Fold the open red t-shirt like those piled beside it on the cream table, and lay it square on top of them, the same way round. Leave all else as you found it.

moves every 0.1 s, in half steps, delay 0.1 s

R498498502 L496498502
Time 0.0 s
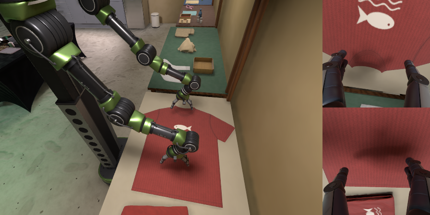C546 R507712343500600500600500494126t500425646i512574647m488574647e446626364 L526707445500600500400500506126t500575645i512426647m488426647e469613467

B503498499
B510494496
B521488492
B532482488
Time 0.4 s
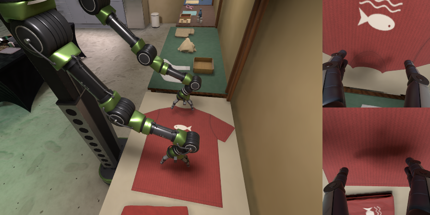C546 R508712341500600500600500494126t500425646i512574647m488574647e447626362 L528707443500600500400500507126t500575645i512426647m488426647e471612466

B540477485
B545474483
B548473482
B548472481
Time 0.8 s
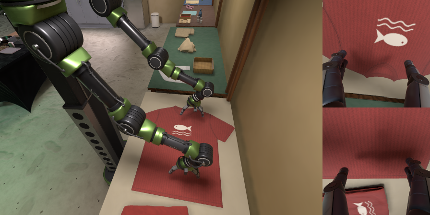C546 R521713325500600500599500489126t500425646i512574647m488574647e460625350 L545707425500600500401500511126t500575645i512426647m488426647e488612452

B546474482
L491494505 B540477484
B533482488
B523486491
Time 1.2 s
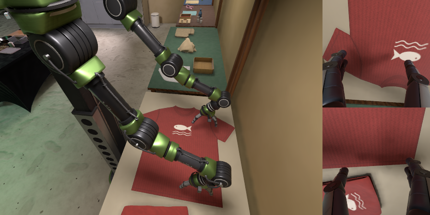C546 R533713306500600500599500484126t500425646i512574647m488574647e473626335 L562707405500600500401500516126t500575645i512426647m488426647e506613435

B513492495
hold
hold
hold
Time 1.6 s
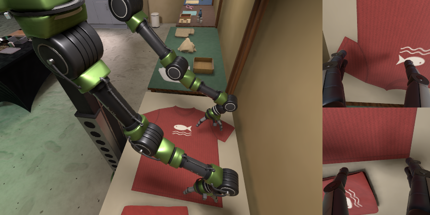C546 R536713301500600500599500483126t500425646i512574647m488574647e477626329 L566707400500600500401499517126t500575645i512426647m488426647e512613429

hold
hold
hold
hold
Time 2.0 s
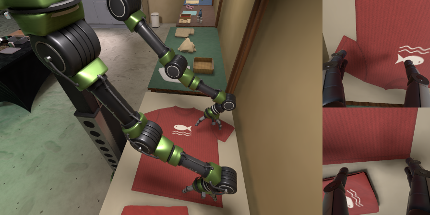C546 R535712302500600500599500483126t500425646i512574647m488574647e477626329 L566707401500600500401500517126t500575645i512426647m488426647e512612429

hold
hold
hold
hold
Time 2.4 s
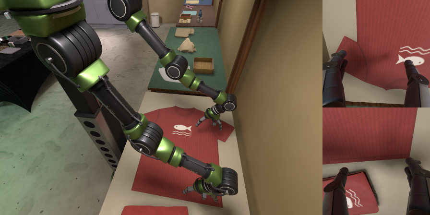C546 R535712301500600500599500483126t500425646i512574647m488574647e477626329 L566707400500600500401500517126t500575645i512426647m488426647e512613429

hold
hold
Rt500504500i500496500m500496500 L499498510t500496500i500504500m500504500
R500498502t500512500i500488500m500488500 L497500522t500488500i500512500m500512500
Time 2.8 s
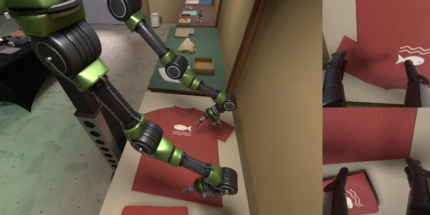C546 R535712302500600500599500483126t500425646i512574647m488574647e477626329 L566707401500600500401500517126t500575645i512426647m488426647e512612429

R502496504 L497500542t500488500i500512500m500512500
R505494505t500511499i500489499m500489499 L499502556t500489500i500511500m500511500
R507494505t500511499i500490499m500490499 L502502571t500489500i500511500m500511500
R509494505t500511500i500489500m500489500 L503504579t500489500i500511500m500511500
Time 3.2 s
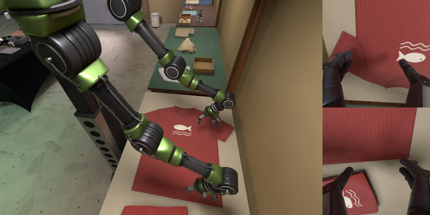C546 R536712302500600500599500483104t500439646i512560647m488560647e478625329 L566707406500600500401500517105t500562646i512440647m488440647e510615432

R511494505t500512500i500488500m500488500 L502504585t500489500i500511500m500511500
R511494505t500504500i500499500m500499500 L502504587t500489500i500511500m500511500
R511494505t500507500i500495500m500495500 L502504587t500498500i500501500m500501500
R509494505t500503500 L502504585t500490500i500508500m500508500
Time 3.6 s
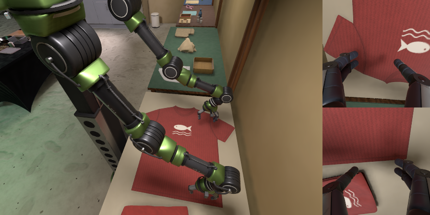C546 R538711302500600500599500483084t500450645i512550647m488550647e480624329 L567708419500600500401500517079t500548646i512453647m488453647e508619438

R509494505500502500500t500505500i500495500m500495500 L502504587t500496500i500504500m500504500
R510494503t500504500i500495500m500495500 L502504585t500491499i500507499m500507499
R512494503t500507500i500495500m500495500 L504504587t500500499i500501500m500501500
R512494503t500516498i500488499m500488499 L502504585t500501500
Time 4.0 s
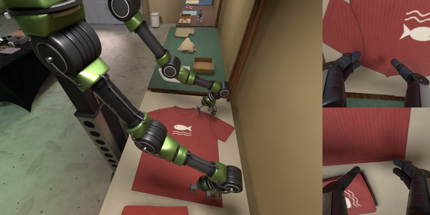C546 R540711303500600500598500482073t500455645i512545647m488545647e481623328 L568709432500600500401500517067t500542646i512458647m488458647e506621444

R509496505t500503500i500498500m500498500 L502504581
R507496505t500496500i500501500m500501500 L501502575500502500500
R505496505 L503502561
R504496502 L500502546
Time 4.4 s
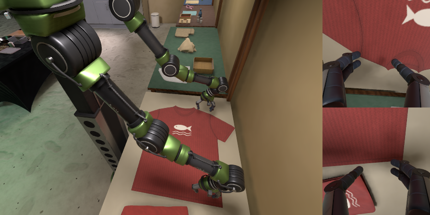C546 R542710304500600500598500482067t500458645i512542646m488542646e484622328 L568710445500600500402500518070t500544646i512457647m488457647e505622450

L499500528
hold
L497498506
hold
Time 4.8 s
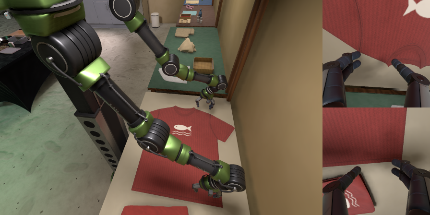C546 R542710304500600500598500482070t500456645i512543646m488543646e484621328 L568710449500600500402500518071t500544646i512457647m488457647e505622451

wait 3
R496496502 L496496502
hold
R496496502
hold
hold
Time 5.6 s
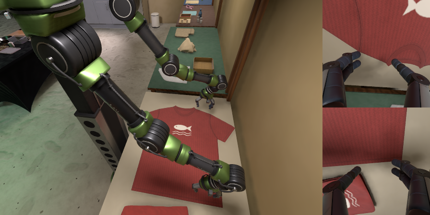C546 R542710304500600500598500482070t500456645i512543646m488543646e484622328 L568710449500600500402500518071t500544646i512457647m488457647e505622452

L498500500
R498508502e504508498 L498508500e506506499
R498524502e504524498 L498524500e504522498
R498544502e504540498 L498544500e506540499
R498560500e508550497 L498560502e508550499
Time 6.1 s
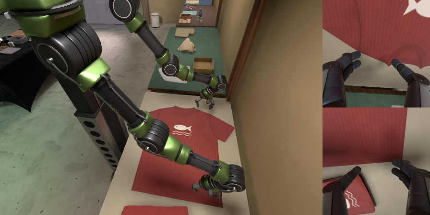C546 R542711304500600500598500482070t500456645i512543646m488543646e484623328 L568711449500600500402500518071t500544646i512457647m488457647e505623452

R498568500e510554497 L498568502e510554499
R498568500e508554497 L498568502e510556499
R498560500e504558498 L498560500e504558498
R496544502e498558502 L498544500e498556500
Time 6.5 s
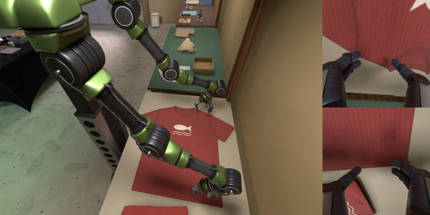C546 R542721304500600500598500482070t500456645i512543646m488543646e484631328 L568721449499600500402499518071t500544646i512457647m488457647e506632452

hold
R496508502
hold
hold
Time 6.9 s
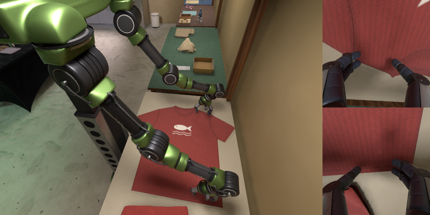C546 R542727304500600500598500482070t500456645i512543646m488543646e483639328 L568727449500600500402500518071t500544646i512457647m488457647e505639452

hold
hold
R500502500 L498502502
R498506502 L498506502
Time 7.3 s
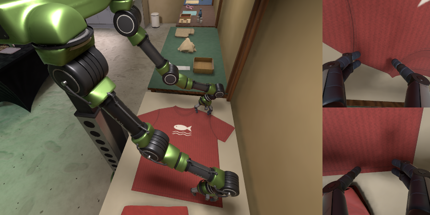C546 R542727304500600500598500482070t500456645i512543646m488543646e484639328 L568727449500600500402500518071t500544646i512457647m488457647e505639452

R498512502 L498510502
R498514504 L498514500
R498516502 L498516500
R498518502 L498518500
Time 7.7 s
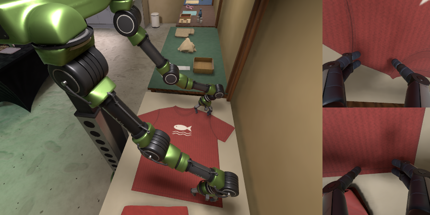C546 R542729304500600500598500482070t500456645i512543646m488543646e485638328 L568729449500600500402500518071t500544646i512457647m488457647e506639452

R498516502 L498516500
R498514502 L498514500
hold
hold
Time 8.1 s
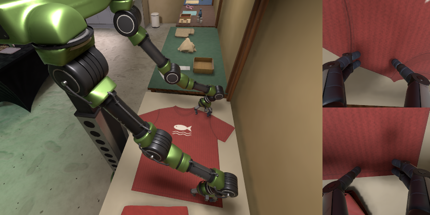C546 R542732304500600500598500482070t500456645i512543646m488543646e486637327 L568731449499600500402500518071t500544646i512457647m488457647e508637451

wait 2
R496500502 L496500502
hold
R498502502 L496502502
R498502502 L498502502
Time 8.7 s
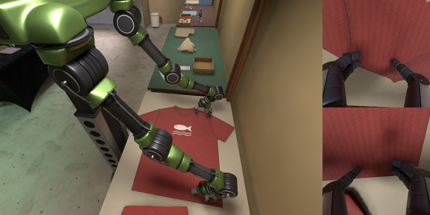C546 R542732304500600500598500482070t500456645i512543646m488543646e487637327 L568732449500600500402500518071t500544646i512457647m488457647e508637451

hold
L498500500
hold
hold
R498500500 L498500500
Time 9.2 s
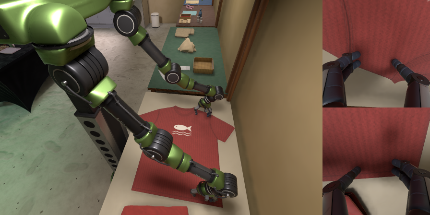C546 R542733304500600500598500482070t500456645i512543646m488543646e487636327 L568733449500600500402500518071t500544646i512457647m488457647e509637451

R498502500 L498502502
R498504500 L498504502
hold
R496504502
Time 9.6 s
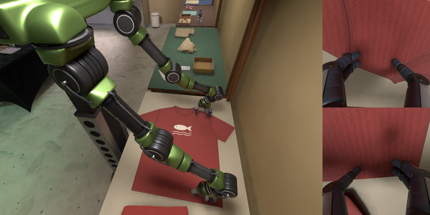C546 R542733304500600500598500482069t500456645i512542646m488542646e488636327 L568733449500600500402500518071t500544646i512457647m488457647e509636451

L496502500
hold
Rm500501501
Ri500501501
hold
R496502502500500500500t500500501
L496502500500500498500i500500499m500500499
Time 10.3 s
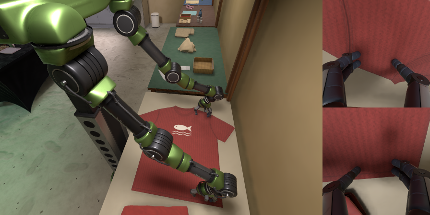C546 R542733304500600500598500482070t500456645i512542647m488542647e488636327 L568733449500600500402500518070t500544646i512457647m488457647e510636451

R496504502500500498500t500501500
Rt500505500i500496500m500496500 L496502502500500496500t500494500i500505500m500505500
Rt500511499i500492499m500492499 Lt500487499i500509500m500509500
Rt500515498i500489499m500489499 Lt500484498i500512500m500512500
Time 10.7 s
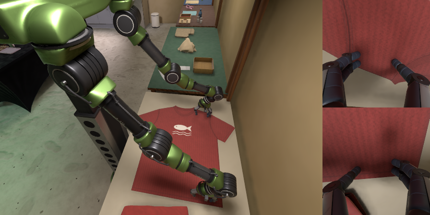C546 R542733304501600500598499482069t500456646i512542647m488542647e487637327 L568733449501600500402501518070t500544646i512457646m488457646e508637451

Ri500490499m500490499 Li500510499m500510499
Rt500509499i500492499m500493499 Lt500492499i500508499m500508499
Rt500504500m500495500 L498500500i500506500
Rt500501500i500497500m500497500 Lt500499500i500503500m500502500
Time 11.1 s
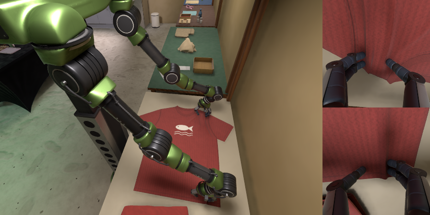C546 R542733304501600500598499482046t500469644i512532646m488532646e487637327 L568733449502600500402502518044t500530644i512469646m488469646e508638451

Rt500497501i500502501m500502501 Lt500504501i500498501m500497501
Rt500492501i500507501m500507501 Lt500509501i500492501m500492501
Rt500491502i500508501m500508501 Lt500510502i500491501m500491501
Rt500491501i500509501m500509501 Lt500510501i500491500
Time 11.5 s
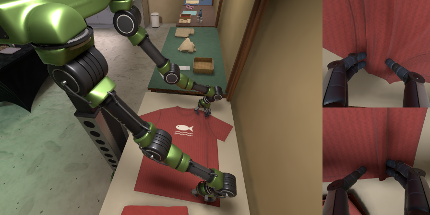C546 R542733304501600500598499482046t500468644i512531646m488531646e487637327 L568733449502600500402502518046t500531644i512469646m488468646e507638451

Rt500493501i500508501m500508501 Lt500508501i500493500
Rm500507501 Lt500507500
Ri500505500 Li500499500
R496502502500500500500t500502500i500498500m500498500 Lt500497500i500502500m500502500
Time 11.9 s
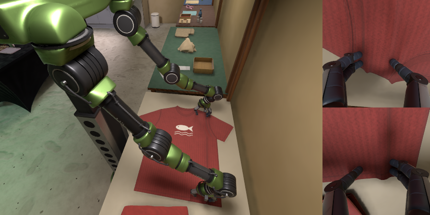C546 R542733304502600500598498482062t500460646i512539647m488539647e486637327 L568733449502600500402502518062t500540645i512460646m488462647e507638451

Rt500510498i500492499m500492499 Lt500489499i500508499m500507499
Rt500517497i500486498m500486498 Lt500481497i500513498m500513498
Rt500521495i500484497m500483497 Lt500479496i500515498m500515498
Rt500517497i500485498m500485498 Lt500484496i500513498m500513498
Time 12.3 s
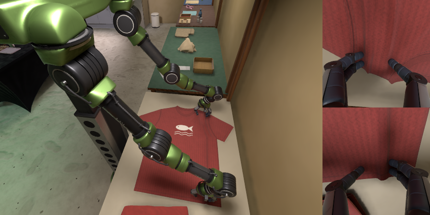C546 R542733304502600500598498482050t500467644i512534646m488534646e486637328 L568733449502600500402502518049t500533644i512466646m488467646e507638451

Rt500508499i500491499m500491499 Lt500492499i500508499m500508499
Rt500501501i500496501m500497501 Lt500498501i500504500m500503500
Rt500494503i500503502m500504502 Lt500506503i500497502m500497502
Rt500488503i500509502m500509502 Lt500512503i500492502m500491502
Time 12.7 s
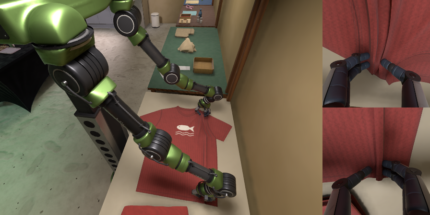C546 R542734304502600500598498482023t500481642i512521644m488521644e486637328 L568734449502600500402502518023t500518642i512478644m488479644e507638451

Rt500488503i500510502m500510502 Lt500513503i500491502m500490502
Rt500489502i500510502m500510502 Lt500512502i500493501m500491501
R498502500t500491501i500508501m500508501 Lt500509502i500494501m500493501
Rt500493501i500506501m500507501 Lt500508501i500497500m500497500
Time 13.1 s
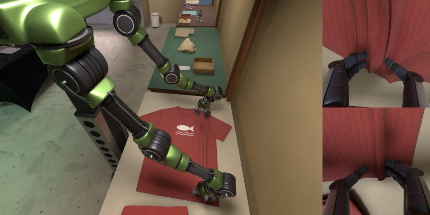C546 R542733304502600500598498482041t500471645i512529646m488529646e486637328 L568733449502600500402502518042t500529645i512470646m488470647e507638451

Rt500494501 Li500499500m500499500
Li500501500m500501500
Rt500501500i500498500m500498500 Lt500499500i500503500m500504500
Rt500507499i500494499m500494499 Lt500492499i500505499m500506499
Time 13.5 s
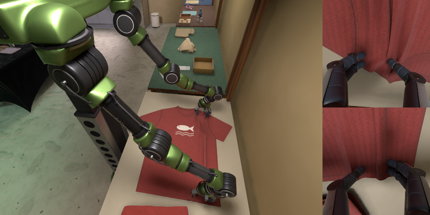C546 R542733304502600500598498482050t500466646i512533647m488534647e486637327 L568733449502600500402502518050t500534646i512468647m488467647e507638451

Rt500516496i500488498m500487498 Lt500484496i500511497m500511497
Rt500523493i500482496m500482496 Lt500478494i500515496m500515496
Rt500518495 Lt500485496i500512498m500511498
Rt500508499i500492499m500492499 Lt500494500i500506500m500506500
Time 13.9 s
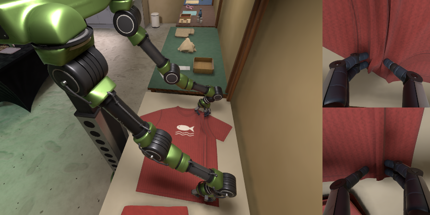C546 R542733304502600500598498482027t500479643i512524645m488523645e486637327 L568733449502600500402502518027t500521643i512477644m488477644e507638451

Rt500500502m500498501 Lt500501502
Rt500496503i500500502m500501502 Lt500503503i500500502m500500502
Ri500501502 Li500499501
Rt500495502i500503502m500503502 Lt500504501i500497501m500498501
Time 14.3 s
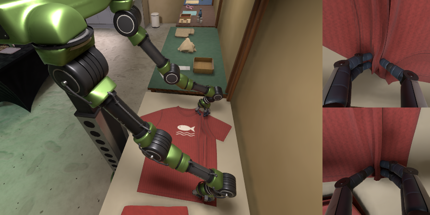C546 R542734304502600500598498482013t500486642i512516644m488516644e486637327 L568733449502600500402502518017t500516643i512483644m488483645e507638451

Rt500491503i500507502m500507502 Lt500508502i500494501m500494501
Rt500489503i500510502m500510502 Lt500510502i500492502m500491501
Rt500490502i500510502m500510502 Lt500509502i500493501m500492501
Rt500491501i500509501m500509501 Lt500508501i500494501m500493501
